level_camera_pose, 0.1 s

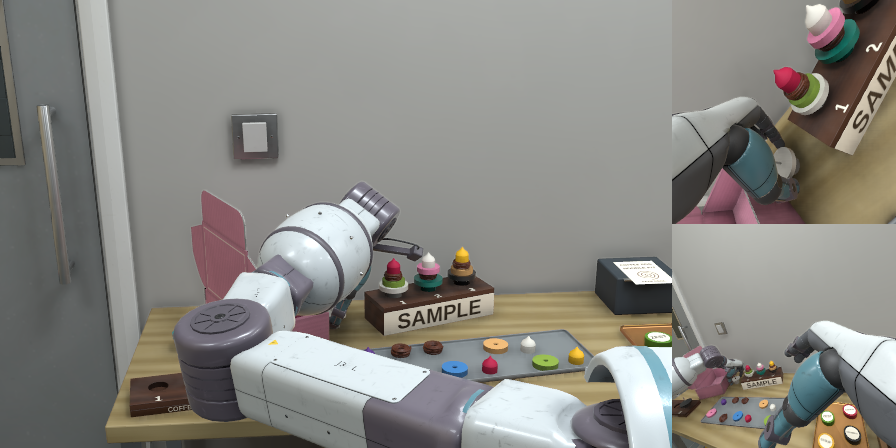R 529 350 1127, -77 62 14, -7 -29 95, 119, tips 21 -14 152, 30 130 154, 6 130 155. L -11 624 1427, -34 94 0, -2 0 -100, 33, tips 21 -21 153, 22 -95 155, 9 -54 93. Base. Camera 660, -1 31 95, 100 2 0
R632588532423562514493471595119t500500500i500500500m500500500 L497656607466594500498500400033t500500500i500500500m500500500 B500500500

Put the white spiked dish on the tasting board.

L497656607466594500498499400028t500496500i500505500
